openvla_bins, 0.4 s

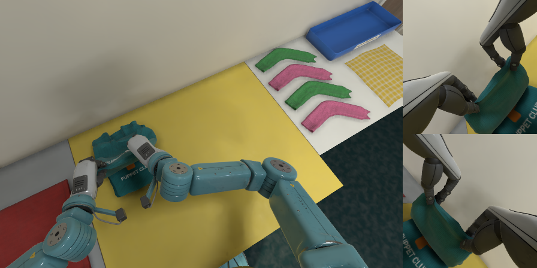R -189 46 595, -29 6 96, -62 -77 -14, 4, tips 15 31 125, 18 50 125, 4 50 125. L -297 102 571, -13 -2 99, 27 96 6, 2, tips 15 -36 126, 22 -52 126, 4 -53 127. Base. Camera 722, 0 -38 -92

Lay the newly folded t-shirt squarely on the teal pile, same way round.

134 144 138 123 131 127 0 128 128 128 128 128 128 128 128 128 134 145 139 123 129 128 0 128 128 128 128 128 128 128 128 128 128 128 128
